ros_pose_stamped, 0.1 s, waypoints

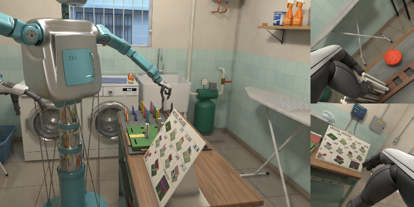R 337 -431 1129, 16 36 -92, 88 38 30, 96, tips 15 -12 123, 21 106 124, 4 106 125. L 251 697 938, 0 0 -100, -69 -72 0, 6, tips 15 -30 124, 16 -58 126, 7 -44 66. Base. Camera 1279 -981 1450, -53 80 -27, 83 56 4
right_pose: {position: {x: 0.3373, y: -0.4311, z: 1.1290}, orientation: {x: -0.520, y: -0.830, z: -0.200, w: 0.031}}
right_gripper: {position: 0.0960}
right_thumb: {thumb_x: 0.0150, thumb_y: -0.0120, thumb_z: 0.1231}
right_index: {index_x: 0.0212, index_y: 0.1056, index_z: 0.1242}
right_middle: {middle_x: 0.0041, middle_y: 0.1063, middle_z: 0.1253}
left_pose: {position: {x: 0.2513, y: 0.6968, z: 0.9377}, orientation: {x: 0.928, y: -0.373, z: -0.001, w: 0.000}}
left_gripper: {position: 0.0064}
left_thumb: {thumb_x: 0.0153, thumb_y: -0.0298, thumb_z: 0.1242}
left_index: {index_x: 0.0157, index_y: -0.0582, index_z: 0.1258}
left_middle: {middle_x: 0.0066, middle_y: -0.0441, middle_z: 0.0663}
base: {forward: 0.0000, left: 0.0000, turn_left: 0.000}

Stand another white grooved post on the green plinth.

right_pose: {position: {x: 0.3369, y: -0.4311, z: 1.1285}, orientation: {x: -0.520, y: -0.830, z: -0.200, w: 0.031}}
left_pose: {position: {x: 0.2627, y: 0.6612, z: 0.9831}, orientation: {x: 0.929, y: -0.371, z: -0.004, w: 0.006}}
left_gripper: {position: 0.0000}
left_thumb: {thumb_x: 0.0163, thumb_y: -0.0389, thumb_z: 0.1216}
left_index: {index_x: 0.0178, index_y: -0.0479, index_z: 0.1227}
left_middle: {middle_x: 0.0066, middle_y: -0.0441, middle_z: 0.0633}
base: {forward: 0.0002, left: 0.0000, turn_left: -0.001}
